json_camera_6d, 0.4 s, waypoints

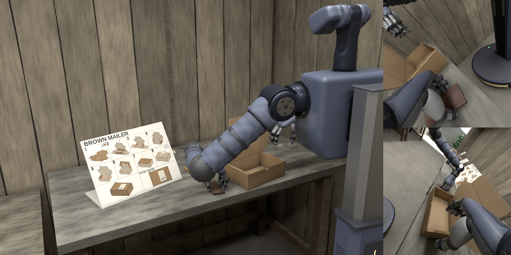R 438 68 1575, -6 96 27, -96 2 -28, 76, tips 15 1 124, 21 92 126, 3 92 125, -13 92 122, -27 91 109. L 119 274 1494, 5 95 30, -96 13 -24, 50, tips 15 -7 124, 21 -71 125, 4 -72 125, -13 -71 121, -28 -67 109. Base. Camera 1522, -4 -95 -30
{"right": {"position": [0.438, 0.068, 1.575], "rotation": [0.278, 0.276, -0.920, -0.958, 0.016, -0.285], "gripper": 0.076, "thumb": [0.015, 0.001, 0.124], "index": [0.021, 0.092, 0.126], "middle": [0.003, 0.092, 0.125], "ring": [-0.013, 0.092, 0.122], "little": [-0.027, 0.091, 0.109]}, "left": {"position": [0.119, 0.274, 1.494], "rotation": [0.268, 0.276, -0.923, -0.962, 0.131, -0.240], "gripper": 0.050, "thumb": [0.015, -0.007, 0.124], "index": [0.021, -0.071, 0.125], "middle": [0.004, -0.072, 0.125], "ring": [-0.013, -0.071, 0.121], "little": [-0.028, -0.067, 0.109]}, "base": [0.000, 0.000, 0.000]}

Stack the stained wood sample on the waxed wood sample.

{"right": {"position": [0.438, 0.068, 1.575], "rotation": [0.278, 0.275, -0.920, -0.959, 0.017, -0.284], "gripper": 0.076, "thumb": [0.015, 0.001, 0.124], "index": [0.021, 0.092, 0.125], "middle": [0.004, 0.092, 0.125], "ring": [-0.012, 0.093, 0.122], "little": [-0.028, 0.093, 0.108]}, "left": {"position": [0.118, 0.256, 1.488], "rotation": [0.269, 0.272, -0.924, -0.961, 0.134, -0.240], "gripper": 0.035, "thumb": [0.016, -0.029, 0.122], "index": [0.021, -0.062, 0.123], "middle": [0.004, -0.067, 0.123], "ring": [-0.013, -0.069, 0.121], "little": [-0.027, -0.067, 0.109]}, "base": [0.000, 0.000, 0.000]}
